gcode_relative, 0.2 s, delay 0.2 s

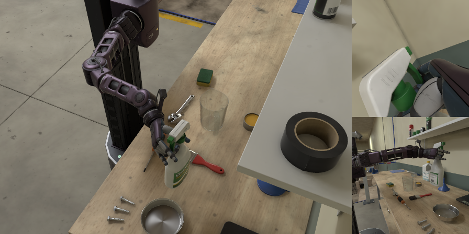R 567 -650 369, 96 -3 -29, 0 -99 11, 49, tips 11 0 104, 18 88 105, 4 35 88, -9 34 90, -23 86 87. Camera 822 -1199 1187, -29 60 -75, 90 44 -1

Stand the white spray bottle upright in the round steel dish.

G91 G1 X-6.8 Y-26.3 Z0.0 A-0.3 B-0.2 C-4.5 S34.2
